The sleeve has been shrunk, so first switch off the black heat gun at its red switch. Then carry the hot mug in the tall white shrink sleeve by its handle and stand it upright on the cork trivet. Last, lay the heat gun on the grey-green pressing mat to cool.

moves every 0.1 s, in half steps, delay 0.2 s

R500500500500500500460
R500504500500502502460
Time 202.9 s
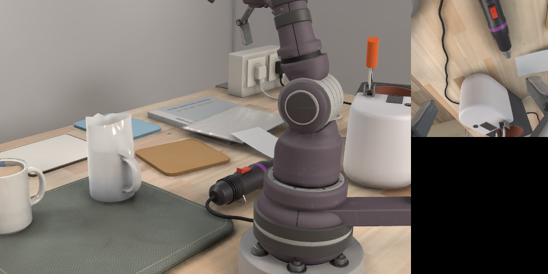C519 R527540479523597512438505578092e523502433

R500512502497506508460
R498526502495512516460
R498542504492518525460
R496556506490524531460
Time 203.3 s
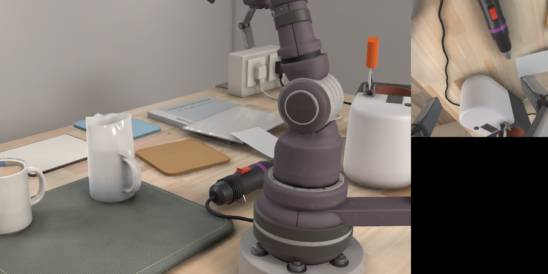C519 R527541479520597511439504579076e523502433

R495564508489528537460
R495568508489530539460
R495568508489530541460
R495568508489530543460
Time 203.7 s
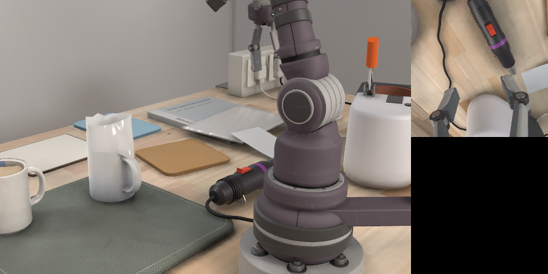C519 R526550480503600503450499587039e524502437

R495568508489530543500
R495570508487532543500e527516542
R495570508487532541500e533520543
R495570508487532541500e539522545
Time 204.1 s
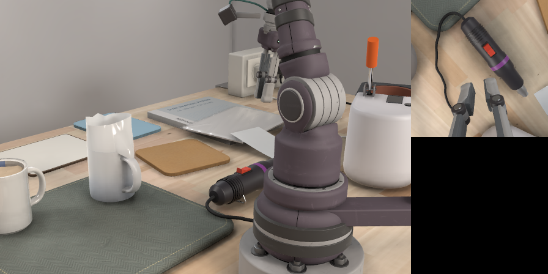C519 R525560481483599498464495593008e525504441

R495568510489530541500e540528547
R495566510489530541500e542534547
R495564508489530541500e547538546
R497556508489526535500e545536540
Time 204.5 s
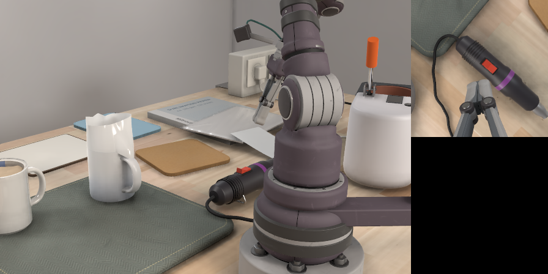C519 R524572482459591496482496598000e532509450

R498544506492520527500e538530529
R498528504495514518500
R500516502
hold
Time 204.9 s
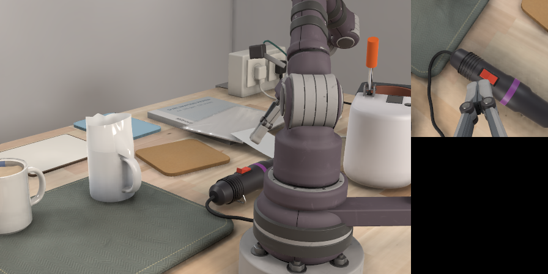C519 R524579483445583497494499600000e537513455

R500502500
hold
hold
R490514499
R478528498
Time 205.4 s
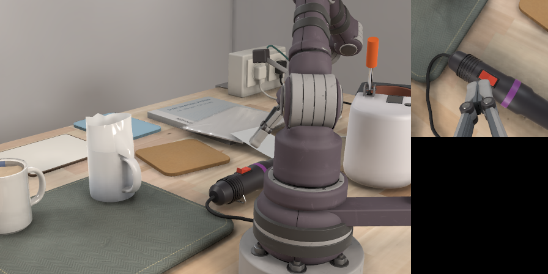C519 R524581483443582498497500600000e539514456

R464546497
R460554497
R466552497
R478544498
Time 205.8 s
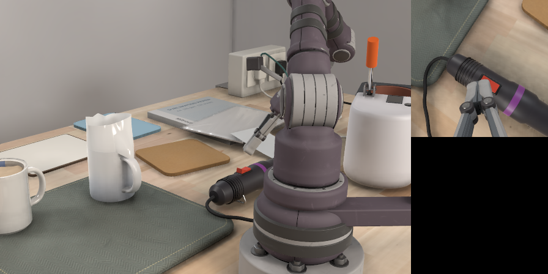C519 R520585483443582498497500600000e537515457

R490532499
R496522500
R498514500
hold
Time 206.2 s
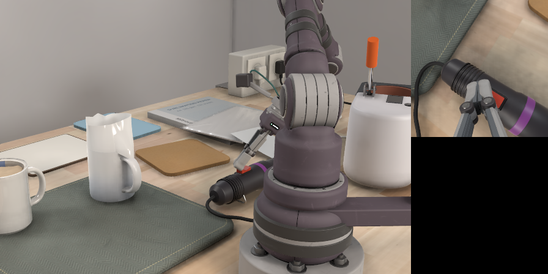C519 R517592483443582498497500600000e535519460

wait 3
R500496500
R500486500500498500500
R496470500500494502500
R490458499498490506500
R474460500495480512500
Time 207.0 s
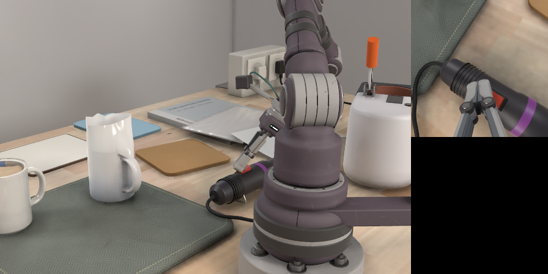C519 R517591483443582498496500600000e535518459

R460470499493472515522
R446482500490464519500e517528519
R440488499490460521500e522540524
R436490499490458523500e526552528
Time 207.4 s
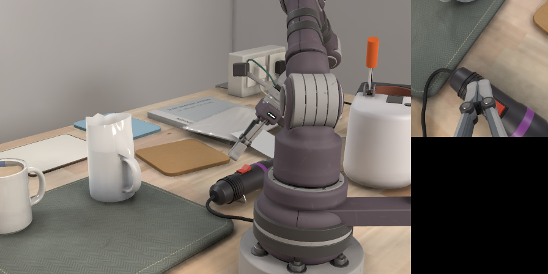C519 R514586483439579491488502599000e535518459

R436490499490458525500e524562530
R436492499490458525500e522576532
R436492499490458525500e518592529
R436492501492458523500
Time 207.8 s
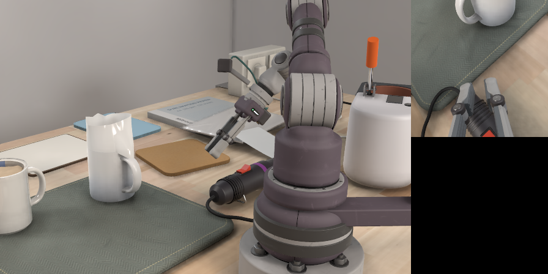C519 R503584482434569470463505593021e540528464

R438490503494460524500
R439490507494464524500
R445490506492466521500
R456492503490472519500
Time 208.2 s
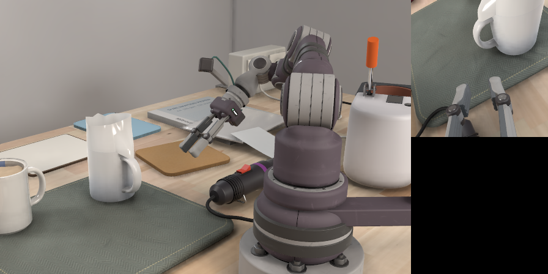C519 R493583482436560452442503582022e539544468

R468492497491478515500
R480494496493486509500
hold
hold
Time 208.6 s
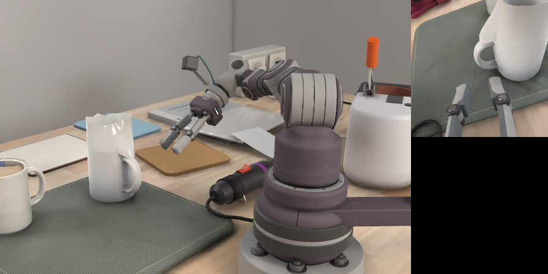C519 R486582483438552441431500573022e532552468

hold
hold
hold
R491508491
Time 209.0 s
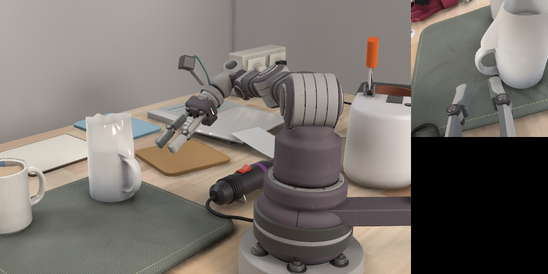C519 R485582482439550439429500570022e529553468

R480516478e516492503
R463530463e516488503
R452540450
R450542446
R452540448
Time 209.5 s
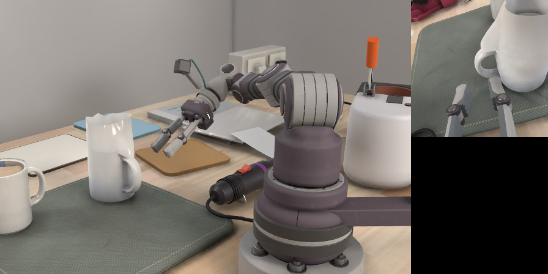C519 R482584480439551439429500570022e530553468

R459534457
R467528465
R476520474
R481516480
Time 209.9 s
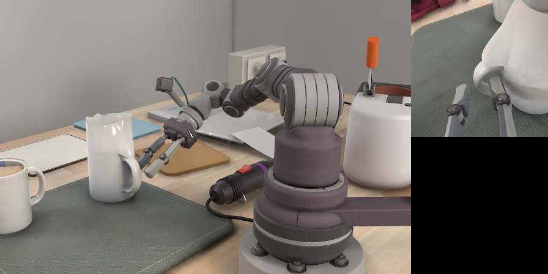C519 R474591471439550438429500570022e528551468

R489510487
hold
hold
hold
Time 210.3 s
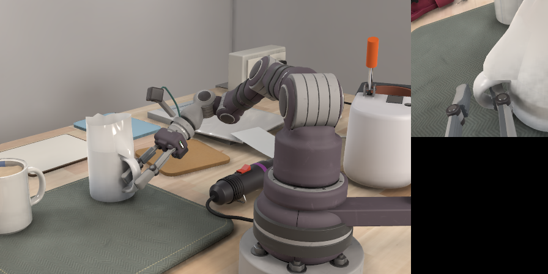C519 R471593468439550439429500570022e526550468

hold
R500500500500500500478
hold
hold
hold
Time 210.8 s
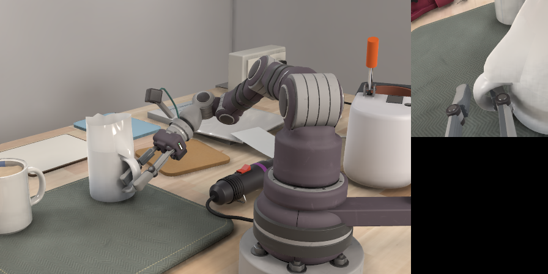C519 R471593468439550439429500570020e526550468

hold
hold
hold
hold
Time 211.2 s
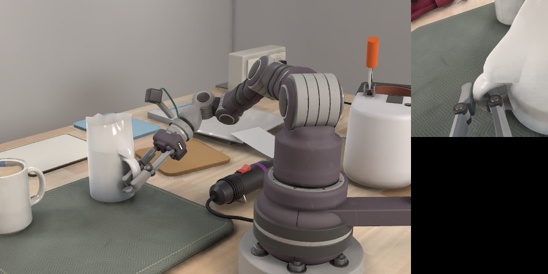C519 R471593468439550439429500570009e526550468

R500498502
R500492502
R500484500
R500474500
R500466500
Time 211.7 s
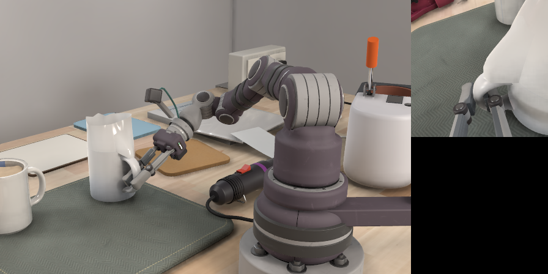C519 R471593468439550438429501570009e526550468

R500464502
R500468500
R500478500
hold
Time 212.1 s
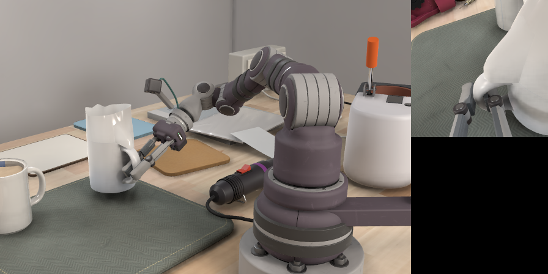C519 R471588468439551439429501571009e526546468

hold
hold
R500498502502500502500
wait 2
R502498506502506502500
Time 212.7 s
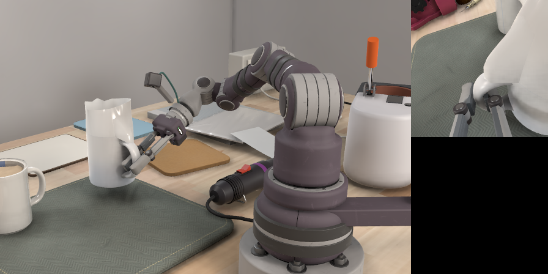C519 R471586468439550438429501570009e527545468

R501498514500512502500
R502500528500522502500
R503500540500532502500
R504500552502542500500
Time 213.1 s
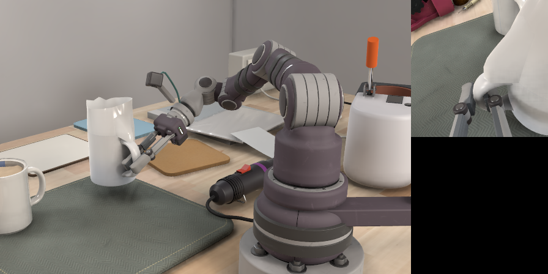C519 R471586470436550441433500574009e528544468

R505500559502548500500
R507500563502552500500
R507502565500552500500
R509502567500554500500
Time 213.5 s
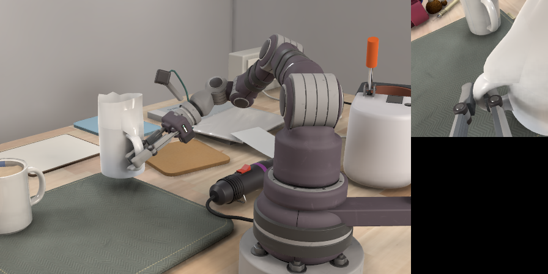C519 R472587478424550458452500587009e531540468

R507500567502554500500
R507500567502554500500
R507500565502554500500
R509500565500554500500
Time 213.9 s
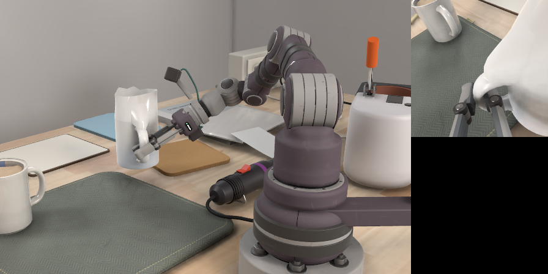C519 R473587488415550481478500598009e533537468

R509500565502554500500
R509500567502554500500
R507500567502554500500
R507500565502554500500
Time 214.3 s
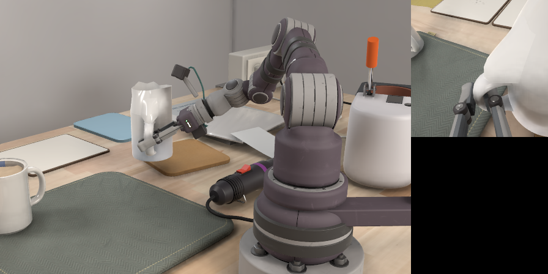C519 R474587498414550506507501600009e534534467

R507500565500554500500
R509500565500554500500
R509500565500552500500
R507502561502550500500
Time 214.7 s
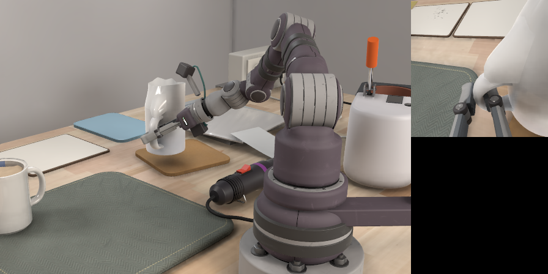C519 R475587507418550527532501595009e534533467

R508506557502548500500
R504518546502540500500
R503528536502530500500
R502534520
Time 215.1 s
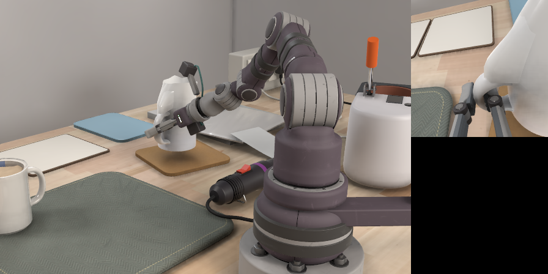C519 R476588516428550548556502583009e532533467

R501534510500510498500
R500528504500504498500
R500520502
hold
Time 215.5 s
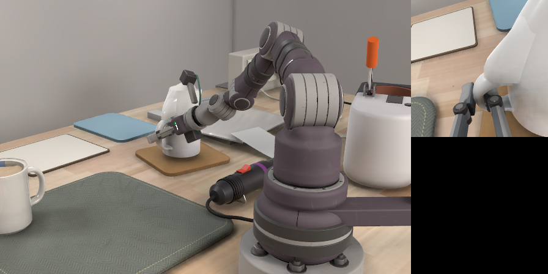C519 R476594520433550555564502577009e529537468

hold
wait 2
R502504500498500498510
hold
hold
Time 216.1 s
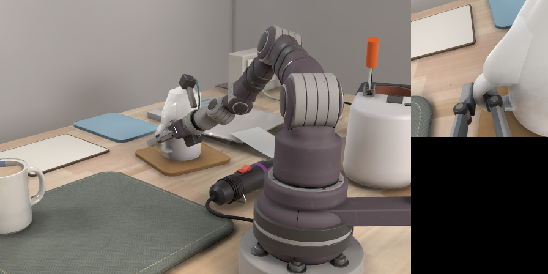C519 R476595520433550556564501577009e529538468

hold
hold
hold
R502498496
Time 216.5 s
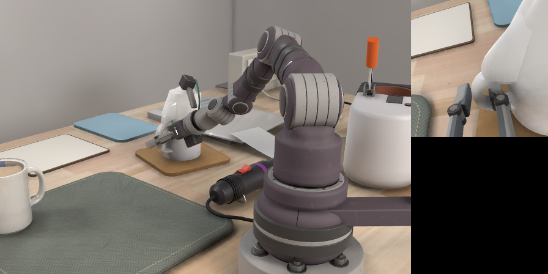C519 R477595520434551555564501576019e529538468

R507494492
R519486483
R532476472
R545468463498506500500
R549466460496514502500
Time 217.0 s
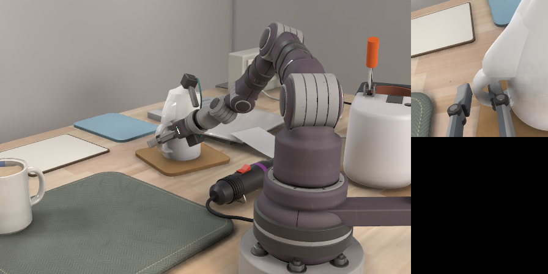C519 R478594518434551555564501576019e530537467

R547472464492524499540
R538482471490534499540
R532488476488542499540
R528494480486548499540
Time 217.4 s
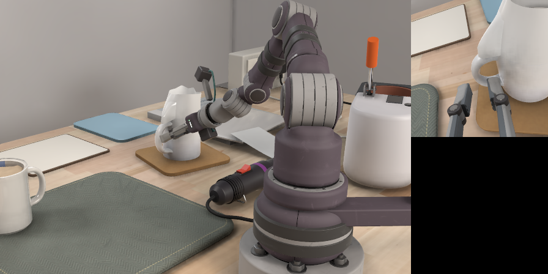C519 R485589513438552559570503571019e534528465

R525496482484550499540
R525496484484550499540
R523496484486550499533
R523496484486550499500
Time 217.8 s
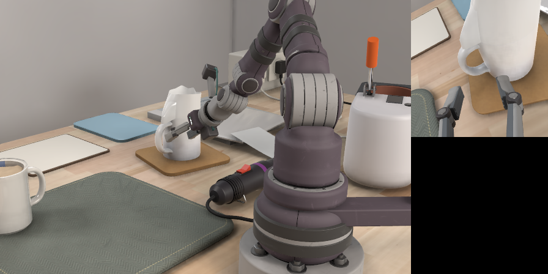C519 R490588509457558569587507549048e531521461

R525496484486550499500
R527494484486552499500
R530494480486552499500
R530496472486552499500
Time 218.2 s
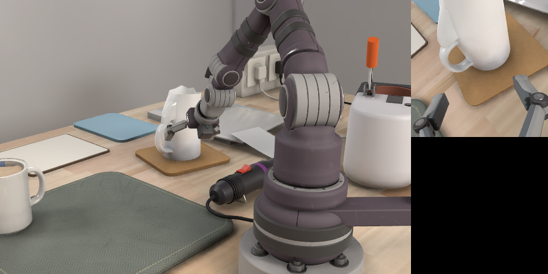C519 R493588507473563573596509527072e527518459

R533496466486552499500
R535496459486552499500
R540496453486552499500
R540496449484552499500
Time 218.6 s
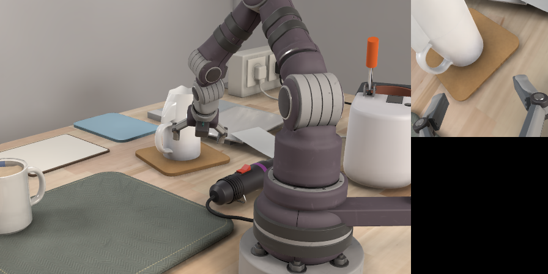C519 R499587502496570572599510496072e521516456

R540496447484552499500
R540496447484552499500
R540498447484550499500
R540498447484550499500
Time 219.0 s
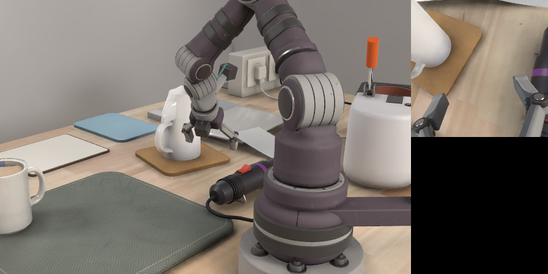C519 R505586494515575564595508469072e519514453

R538498449484550499500
R538496449486550499500
R534498457488544497500
R527498464490534497500
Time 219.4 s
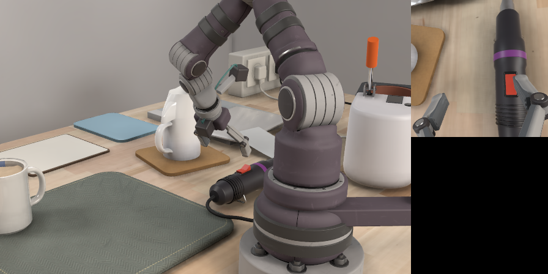C519 R511586486531580552583504444072e518513451

R518498477492522499500
hold
R504500494498506500500
hold
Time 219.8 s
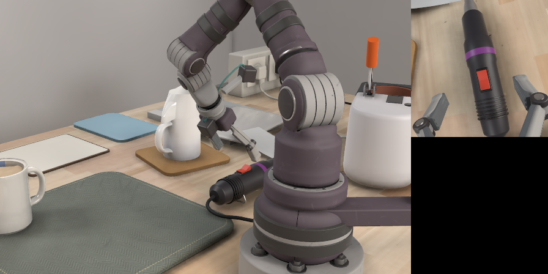C519 R514586482539582543574501432072e518512451

hold
hold
R504514504
R508532507
R511552513
